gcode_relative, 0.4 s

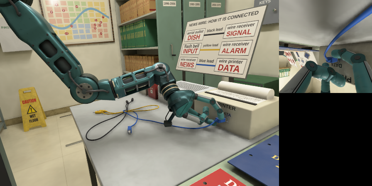R 567 -295 43, 59 -62 -52, 81 45 38, 34, tips 0 29 107, 21 12 152, -19 11 152. Base. Camera 141 -635 298, 43 86 -27, 88 -47 -8

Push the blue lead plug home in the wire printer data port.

G91 G1 X-1.9 Y0.6 Z-0.6 A0.0 B0.0 C0.0 S33.1
